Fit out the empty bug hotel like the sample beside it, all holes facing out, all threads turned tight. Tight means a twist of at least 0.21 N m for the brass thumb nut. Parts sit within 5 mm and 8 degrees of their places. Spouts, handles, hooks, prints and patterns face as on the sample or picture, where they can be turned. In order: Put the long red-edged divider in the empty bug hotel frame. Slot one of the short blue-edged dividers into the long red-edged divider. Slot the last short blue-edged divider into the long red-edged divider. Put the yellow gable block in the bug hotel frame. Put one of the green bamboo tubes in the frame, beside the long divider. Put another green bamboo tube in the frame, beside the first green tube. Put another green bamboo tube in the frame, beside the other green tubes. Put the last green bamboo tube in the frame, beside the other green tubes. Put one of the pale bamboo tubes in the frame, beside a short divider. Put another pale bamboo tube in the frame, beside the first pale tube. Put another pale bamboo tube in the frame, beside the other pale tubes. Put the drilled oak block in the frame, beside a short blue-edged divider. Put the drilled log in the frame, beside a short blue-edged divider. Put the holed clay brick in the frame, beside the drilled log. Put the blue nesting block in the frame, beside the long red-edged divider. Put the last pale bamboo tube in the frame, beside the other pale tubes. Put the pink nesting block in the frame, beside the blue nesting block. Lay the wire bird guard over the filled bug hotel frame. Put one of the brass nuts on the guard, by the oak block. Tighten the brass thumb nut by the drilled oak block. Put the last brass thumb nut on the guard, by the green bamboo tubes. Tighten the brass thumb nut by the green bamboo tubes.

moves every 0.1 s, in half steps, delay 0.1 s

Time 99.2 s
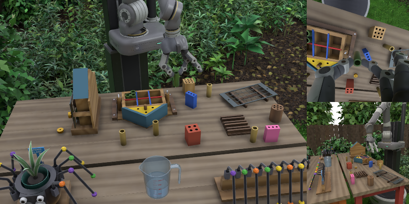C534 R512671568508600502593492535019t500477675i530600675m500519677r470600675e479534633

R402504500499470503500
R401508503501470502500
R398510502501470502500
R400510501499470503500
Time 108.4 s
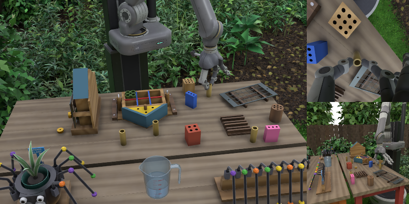C534 R558697583505600505566493575019t500476676i530618663m500518677r470612667e511547618

R477460491500504500500i500492506r500499501
R457454482500508500500i500492505
R438448474501512502500i500492505
R428446471501516502500i500493504r500499500e445472526
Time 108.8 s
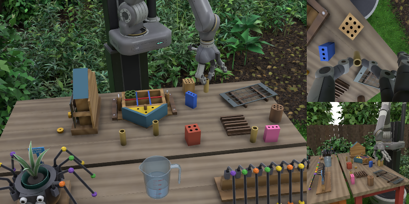C534 R551688580506600505570493571019t500476676i530608670m500518677r470609670e501542622

R424450471500516500500i500492504e445476529
R420456469500516500500
R415466465501518502500i500495503r500495503
R414472463501518502500i500495502r500493504
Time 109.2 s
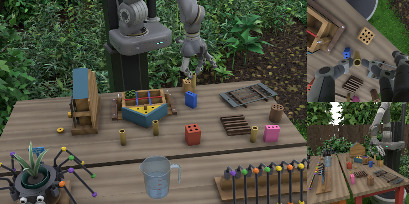C534 R534677573507600504578492562019t500476676i530599674m500518677r470607670e488537627

R413476466501518502500
R410478466499518503500
R412484464499518503500r500497501
R415498465501518502500
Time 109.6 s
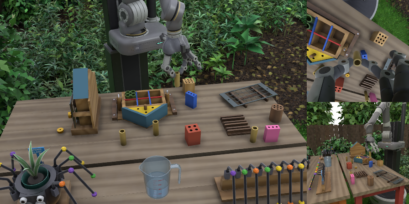C534 R514672565507600503586492550019t500476676i530595676m500518677r470600674e480535629

R421512468501516502500r500497501
R432524473498514501500r500497501
R447534477498512501500
R460536483499508503500
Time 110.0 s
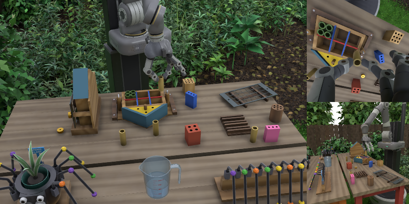C534 R497675559507600503592492539019t500476676i530595676m500518677r470596676e480536624

R473532489
R487522494500502500500
hold
R500500500
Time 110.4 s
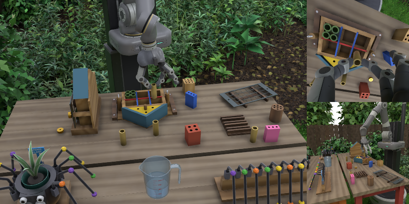C534 R492681556507600503593493536019t500476676i530595676m500518677r470595676e482538619

hold
hold
R501508502498500501500
R501516502498502504500
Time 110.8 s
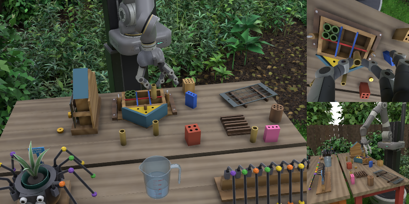C534 R492681556507600502593493536019t500476676i530595676m500518677r470595676e482538619

R501524502
R498530501
R497534502
R497536502
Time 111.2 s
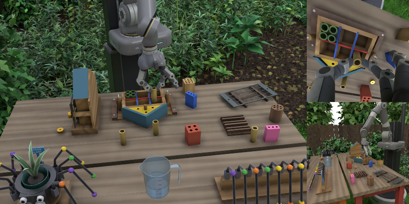C534 R492687557505600502593495535019t500476676i530595676m500518677r470595676e485540614

R497534502e517512475
R497528502
R498520501
R498514501
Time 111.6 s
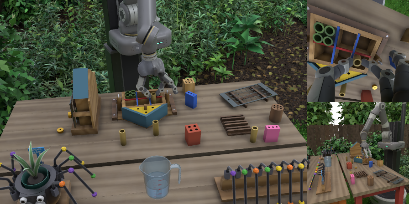C534 R492694557505600502593495535019t500476676i530595676m500518677r470595676e488542609

R500508500
hold
hold
hold
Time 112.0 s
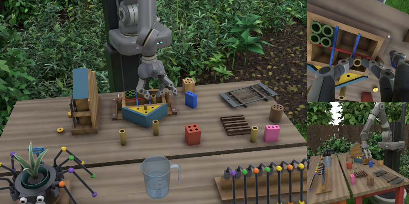C534 R492696557505600502593495535019t500476676i530595676m500518677r470595676e488543608

Rt500505499m500493498
Rt500501500m500499500
Rt500499500m500501500
Rt500497500m500502500
Rt500496499m500503499
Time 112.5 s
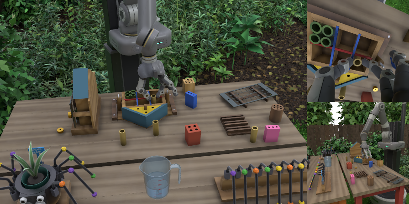C534 R492696557505600502593495535023t500475676i530595676m500521678r470595676e488543608

hold
Rt500499500i500509496m500504500r500508496
R500492500t500495500i500517491m500508500r500518490
R500478500t500492500i500517490m500510500r500520488
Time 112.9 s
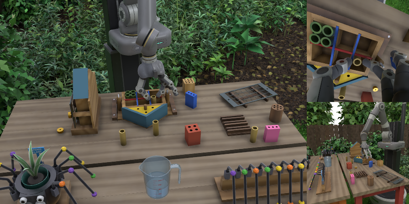C534 R492695557505600502593495535031t500471676i530603672m500525678r470603672e488542609

R499468496t500493500i500516489m500508500r500518488
R500466488500502500500i500514490r500512491
R501470476i500511492r500508494
R502476456
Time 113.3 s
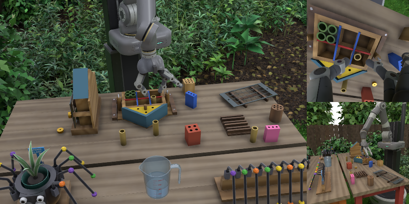C534 R492688555505600501594495535045t500465676i530623659m500533678r470623659e486540613

R503484436502502499500i500502498r500502498
R504492416
R504500404500502500500i500502498r500503497
R505508401500502500500i500503497
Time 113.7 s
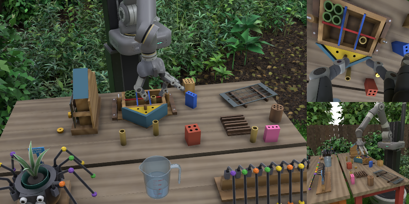C534 R493686537506600502594494533045t500465676i530622659m500533678r470622660e489545604

R504514404499502498500e521544434
R503518414499502498500e518544440
R503516428499502498500e510538450
R501510447
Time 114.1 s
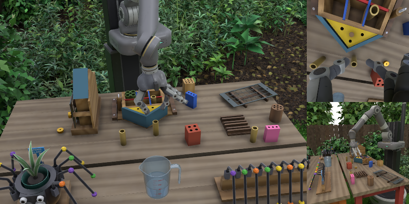C534 R494689518506600503595493532045t500465676i530622659m500533678r470622659e493555590

R500506467
hold
R502500499
hold
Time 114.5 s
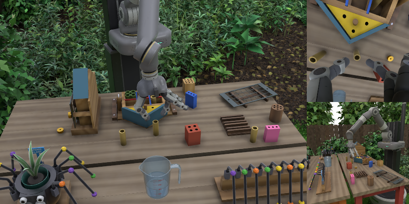C534 R494690513507600503595493532045t500465676i530622659m500533678r470622659e493557587

hold
R500516500500502500500t500505500i500503498m500496500r500503497
R502530499
R502532499
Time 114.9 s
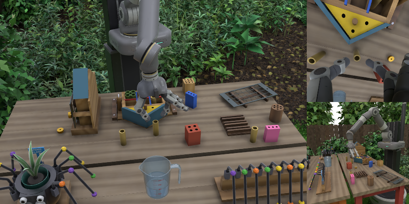C534 R494693513507600503595493531040t500468676i530623658m500530678r470622660e493559585

R500526500t500504500m500496500r500503497
R499518503t500504500
R500514500t500504500m500496500
R500508500t500504500m500496500
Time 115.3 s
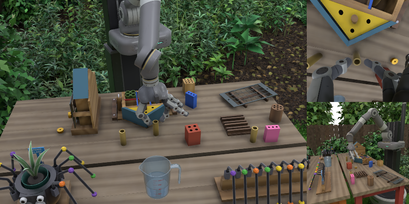C534 R494698513507600502595493531031t500472676i530624657m500526678r470621660e494561583

Rt500504500
Rt500504500m500496500
Rt500504500m500496500
Rt500504500
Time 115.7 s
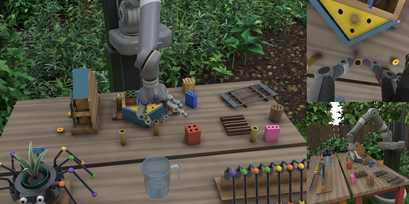C534 R494698513507600502595493531023t500476676i530625657m500522678r470621660e493561583

Rt500501500m500496500
R500498500t500502499i500499501m500496499r500503497
R499484503500502500500t500505498i500494505m500491497r500499500
R500466507t500509497i500493506m500487495r500496504
R502448518500502500500i500492506r500494505
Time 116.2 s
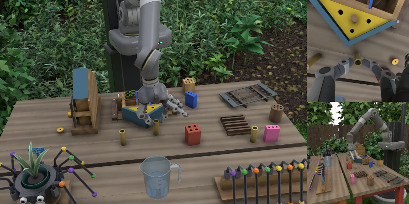C534 R494696514507600502595493530020t500477675i530621660m500520677r470618663e493559585

R503438529500504500500t500509497i500492506m500487496r500494504
R503434541500506500500i500492506r500494504
R504438550500508500500i500492505r500494504e495456565
R503456560500510500500i500492505r500493505
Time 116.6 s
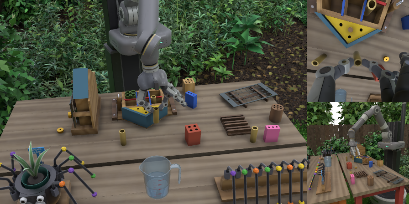C534 R495682521507600501596493527019t500478675i530612667m500520677r470610668e491549598

R506474568501512502500i500492505m500487495r500493504
R505484580503514501500i500492505r500497502
R507490591503514501500i500492504
R506496582500512500500t500509497i500493503r500499501
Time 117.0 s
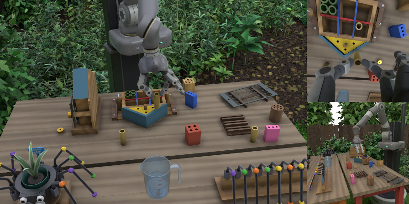C534 R496677538507600501598493517019t500478675i530602673m500520677r470605672e487541613

R506502563500510500500i500495502r500499500
R502506544503506501500i500497502r500501499
R501508531503504501500
R501506516r500498501
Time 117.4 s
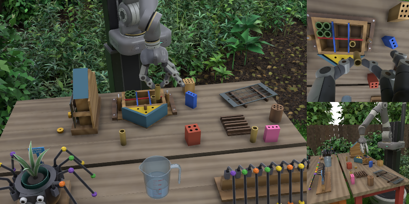C534 R497677551507600500599493511019t500478675i530596676m500520677r470605672e484538620

hold
hold
Rr500497501
R500502500
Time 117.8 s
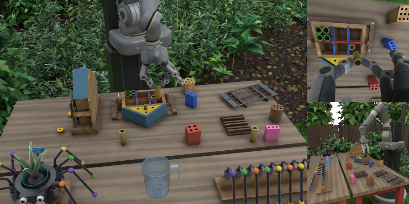C534 R497678552507600500599493510019t500478675i530595677m500520677r470602673e484538620

R497510499501500497500r500497501
R496520501502500496500r500496502
R497530499502500496500
R499538498r500496502
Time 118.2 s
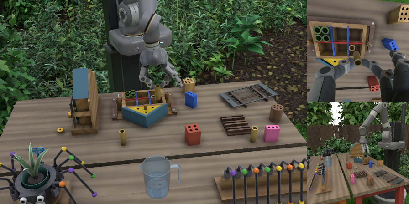C534 R496681552509600501599491510019t500478675i530595677m500520677r470598675e486539616

R492542498
R485542495
R482540495
R483536497e512516468
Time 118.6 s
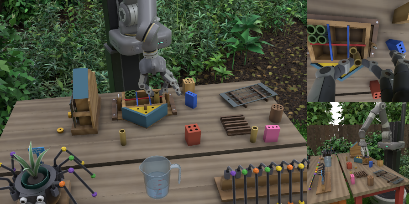C534 R494690551509600502599491510019t500478675i530595677m500520677r470595676e488543608

R489528498e511512476
R494518499
R497508499
hold
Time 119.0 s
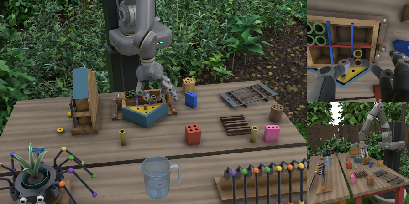C534 R492696551509600502599491510019t500478675i530595677m500520677r470595677e489545604

R500500500
hold
Rt500507498m500490497
Rt500502499m500497499
Rt500499500m500501500
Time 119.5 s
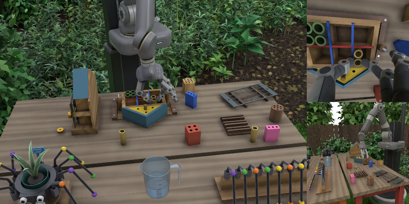C534 R492696551509600502599491510019t500478675i530595677m500520678r470595677e489545604

Rt500498500m500502500
Rt500497500m500503500
Rt500497500
Ri500504498r500504498
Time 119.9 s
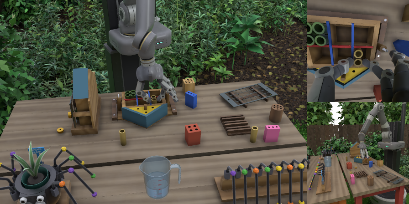C534 R492696551509600501599491510025t500475676i530595677m500523678r470595677e489545604

R500496500t500496500i500516491m500504500r500516491
R499484498t500491500i500517490m500509500r500522487
R498470497t500491500i500516490m500509500r500521486
R493464490500502500500i500515489r500514490
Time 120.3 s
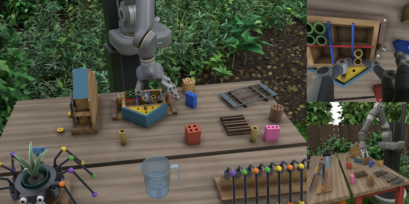C534 R492694551509600501599490510037t500469676i530610668m500529678r470613667e488543607

R487466480i500512491r500508493
R478472462
R467480445501502502500i500504497r500503498
R457494428
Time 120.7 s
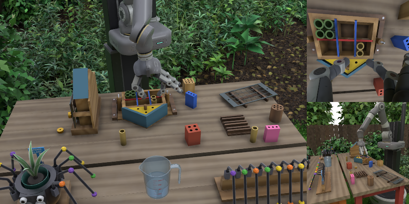C534 R488686544509600501599491509046t500465676i530623658m500533678r470623658e487543607

R450504416
R446510411499502503500i500502498
R445510409e499540436
R446510411498502501500e494544437
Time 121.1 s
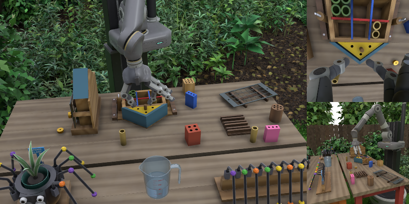C534 R477687525508600502599492508046t500464676i530623659m500533678r470624657e486551592

R445510412e487544439
R449510419497502502500
R457508428
R468506444
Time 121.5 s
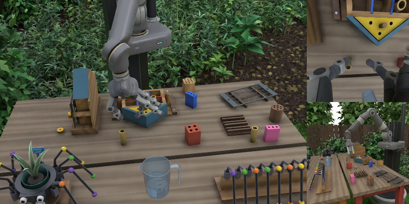C534 R465690507507600501600493506046t500464676i530623659m500533678r470624657e483561579

R476504460498502501500
R488502482
hold
hold
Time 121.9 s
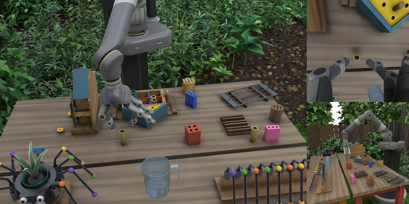C534 R461690499507600501600493506046t500464676i530623659m500533678r470624657e481565576

R500498500
hold
R500508500t500505500i500502498m500495500
R500522500499500498500
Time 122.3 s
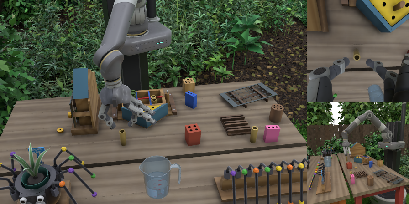C534 R461691499506600501600494506044t500465676i530623659m500532678r470624657e481565576

R500530500m500495500
R500528500t500504500m500495500
R502522499t500504500m500495500
R500518500t500504500m500495500
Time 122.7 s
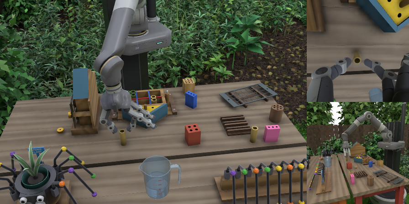C534 R461697499507600500600493506032t500471676i530622659m500526678r470624657e480568573

R500510500t500504500m500495500
R500504500t500504500m500495500
Rt500504500m500495500
Rt500504500m500495500
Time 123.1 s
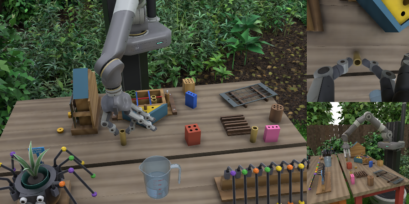C534 R461698499507600500600493506023t500475676i530622659m500520678r470624657e480568573

Rt500501500m500498499
Rt500504499i500500499m500493497r500496503
Rt500508497i500496503m500487495r500493506
R501492502t500509497i500493506m500486495r500492506
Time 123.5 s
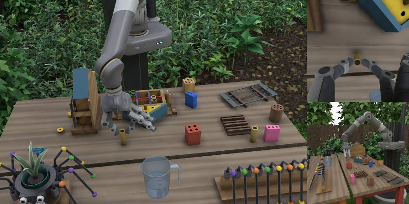C534 R461698499507600500600493506020t500476676i530618663m500519677r470621660e480568573

R502480503500502500500t500510497i500494505r500492506
R507468510500506500500i500495503r500492506
R512464518500512500500i500496503r500492505e518476527
R522462533500522500500t500509497i500496503r500492505
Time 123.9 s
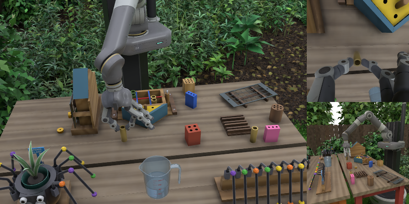C534 R462692501507600499600493501019t500476676i530610668m500519677r470611667e482564577

R537456552500534500500i500495503m500486495r500492505
R544452567500542500500i500498501r500492505
R546452570503546501500r500492505
R548454569503546501500i500497502r500492504
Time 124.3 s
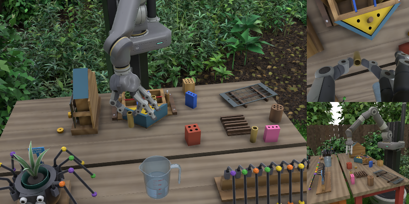C534 R471682515507600497595493470019t500476675i530607670m500518677r470601673e489553592

R548456569502544499500
R546462570502544499500e520460578
R544472567503544501500i500499500r500498501
R546486566503544501500
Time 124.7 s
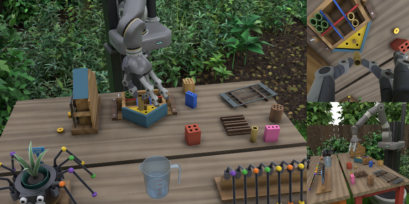C534 R482674530506600495579492439019t500476675i530603673m500518677r470596676e493543610

R547494567501544502500
R548500569501544502500i500497502
R548506569502544499500i500495502
R542510561502540499500
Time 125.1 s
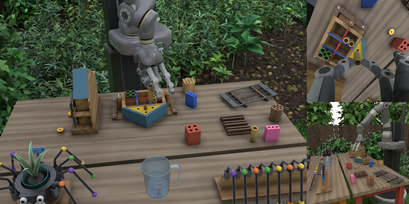C534 R492674546504600493554492416019t500476675i530601674m500518677r470595676e492539623

R531510547500532500500
R522514533501522502500i500496502m500487495
R515516523503514501500
R508514512502508499500
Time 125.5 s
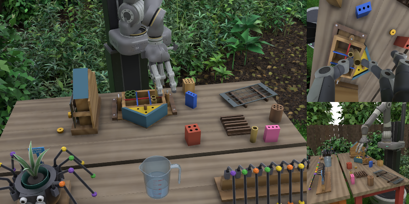C534 R498677554502600493537493408019t500476675i530596676m500519677r470595676e493538628

R503506505
hold
R500500500
hold
R500506500500502500500
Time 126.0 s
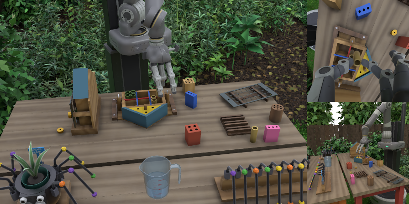C534 R498678554502600493536493407019t500476675i530595677m500519677r470595676e494538628

R500514500503502501500e522508490
R500524500
R502534499
R499540503
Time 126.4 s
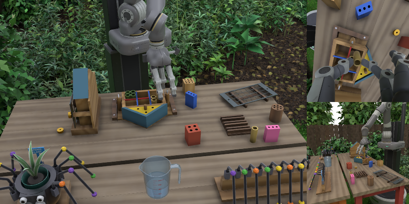C534 R498683554502600495536495407019t500476675i530595677m500519677r470595676e499540624

R499544510
R500542512
R500538512
R500532512
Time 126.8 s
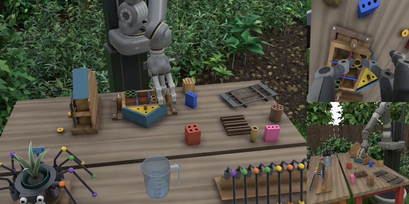C534 R498693557502600495536495407019t500476675i530595677m500519677r470595676e503543618

R500522507
R501512504
hold
hold
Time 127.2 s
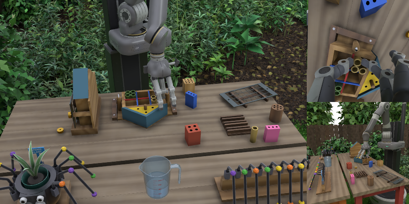C534 R498696558502600495536494407019t500476675i530595677m500519677r470595676e503545616

hold
R500500500t500505498m500493498
R500500500500502500500t500500499m500499500
Rt500498500m500501500
Rt500497500m500502500
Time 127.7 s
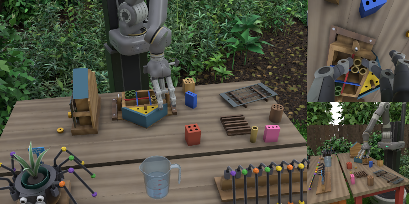C534 R498696558502600495535494406022t500475675i530595677m500520678r470595676e504545616

Rt500497500m500503499
hold
Rt500499500i500511494m500504500r500511494
R500496500t500495500i500517491m500508501r500518490
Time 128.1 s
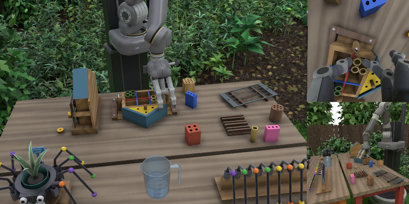C534 R498696558502600495535494406028t500472675i530597676m500523677r470597675e504545616

R500484500t500487500i500517490m500515501r500523486
R502472503500496500500t500480500i500516489m500521500r500517488
R507466507500492500500t500484500i500512490m500516500r500511491
R513466513500486500500i500510492
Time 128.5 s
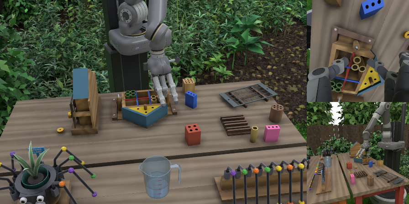C534 R499691559502600495537494407063t500456676i530618662m500542678r470618663e501542621

R525468524500472500500i500506495r500508493
R535474535500460500500
R545486542501452502500i500501499r500505496
R550496546503448501500i500501499
